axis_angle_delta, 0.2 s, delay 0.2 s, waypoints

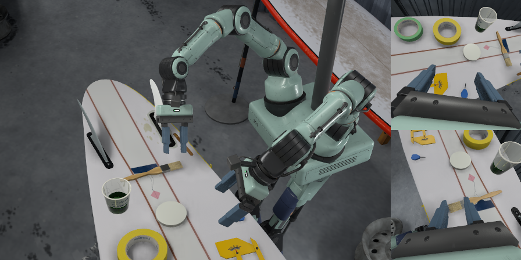R 501 143 1077, 21 60 -77, 98 -18 12, 38. L 485 415 1138, 54 -20 -82, -35 -94 0, 93. Camera 889 1076 2061, -32 -67 -67, -92 39 5

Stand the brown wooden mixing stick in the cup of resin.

right position: -5.0 -2.1 0.5; rotation: -0.71 0.28 0.65 19.4; gripper: 3.0
left position: 0.0 0.0 0.0; rotation: 0.16 -0.97 0.18 0.3
